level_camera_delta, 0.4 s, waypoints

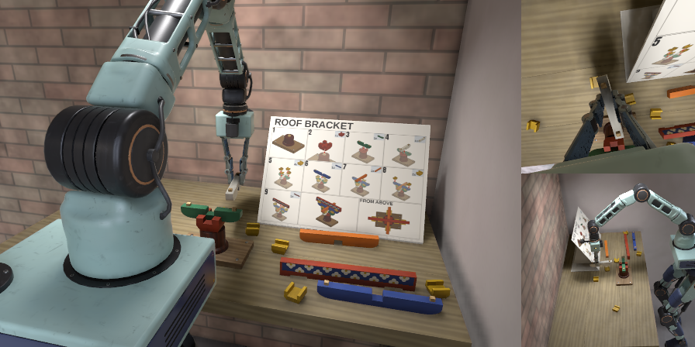R -68 383 1017, 0 100 0, 99 0 -13, 19. Base. Camera 524, 0 35 94, 100 0 0

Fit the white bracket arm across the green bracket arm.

R455448355498513500492 B500500500
